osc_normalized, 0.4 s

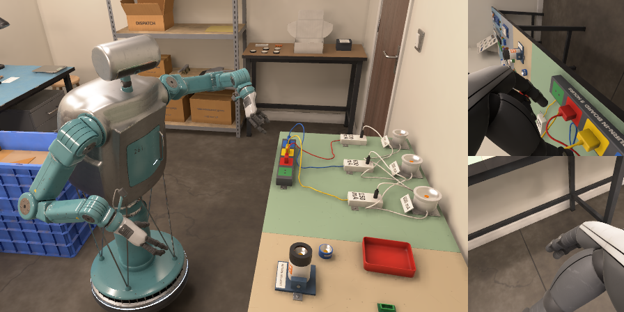R 357 -242 747, 15 72 -68, 87 -43 -26, 96, tips 15 -12 123, 21 106 124, 4 106 125. L 535 305 948, 64 22 -73, -22 97 10, 45, tips 15 -6 124, 15 -88 126, 6 -44 74. Base. Camera 1024 -959 1591, -39 77 -50, 90 43 -3

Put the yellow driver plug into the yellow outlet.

[0.000, 0.000, 0.000, 0.000, 0.000, 0.000, -1.00, 0.000, 0.000, 0.000, 0.000, 0.000, 0.000, 0.000, 0.000, 0.000, -0.058, -0.015, 0.074, 0.000, 0.000, 0.000, 0.06, 0.000, 0.000, 0.000, 0.000, 0.000, 0.000, 0.000, 0.000, 0.000, 0.000, 0.000, 0.000]
